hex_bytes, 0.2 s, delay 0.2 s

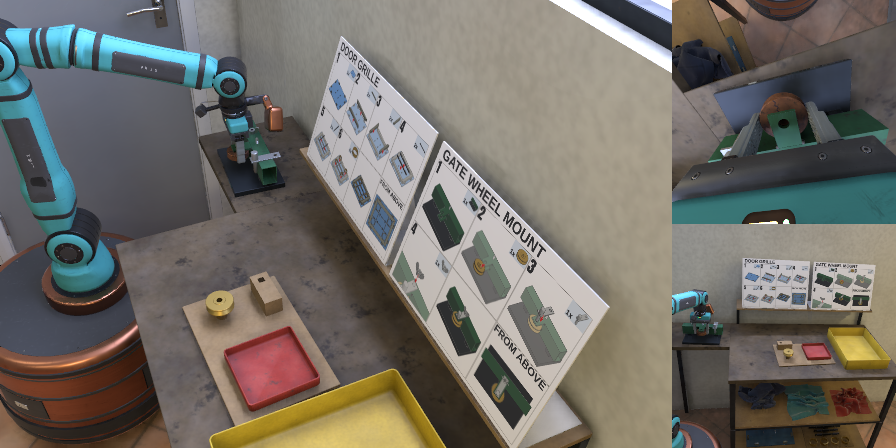R -264 1054 1538, 0 100 0, -33 0 94, 60. Base. Camera 1123, 0 65 76, 100 0 0

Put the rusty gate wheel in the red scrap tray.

8A87F77F38008008008C7800800800
